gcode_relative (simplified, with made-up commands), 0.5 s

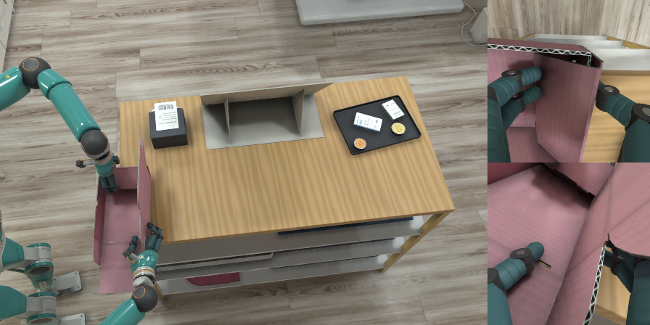R 537 -78 852, 7 93 -37, 86 13 49, 53, tips 0 -35 145, 12 35 147, -12 36 146. L 479 133 875, -1 5 -100, 17 98 4, 47, tips 0 27 145, 12 -36 146, -12 -37 146. Base. Camera 697 -610 2203, 14 45 -88, 96 -27 1

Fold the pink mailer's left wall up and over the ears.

T1 G91 G1 X0.0 Y0.0 Z0.0 A0.0 B0.0 C0.0 S58.3
T2 G91 G1 X-0.2 Y1.7 Z7.4 A-11.4 B2.1 C0.1 S19.4
T2 M100 (thumb) 0.0 -9.4 -2.4
T2 M100 (index) 0.0 7.8 -1.2
T2 M100 (middle) 0.0 8.6 -0.9
